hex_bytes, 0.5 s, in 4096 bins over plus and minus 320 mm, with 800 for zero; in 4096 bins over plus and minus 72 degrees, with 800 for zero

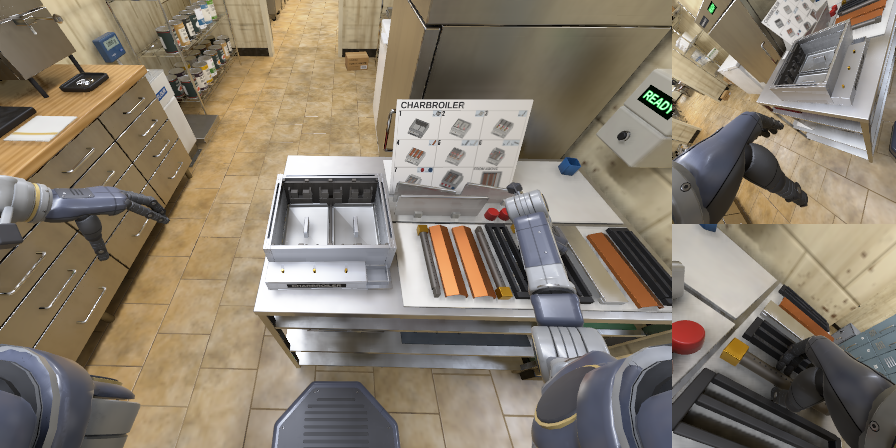R 560 621 388, 10 100 0, 99 -10 -4, 26, tips 15 26 125, 24 67 126, 6 66 125, -10 40 66, -22 39 60. L -400 412 291, 1 100 0, -64 1 -76, 96, tips 15 12 123, 21 -106 124, 4 -106 125, -13 -107 122, -28 -104 102. Base. Head 0 52. Camera 648, 0 79 61, 100 0 0

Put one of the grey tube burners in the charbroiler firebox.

800800800800800800FA98098997D57F97AC7ED8007B37EE8008007EC8058007EC800800800800800800000800800800800800800800800800800800800800800800800800800800800
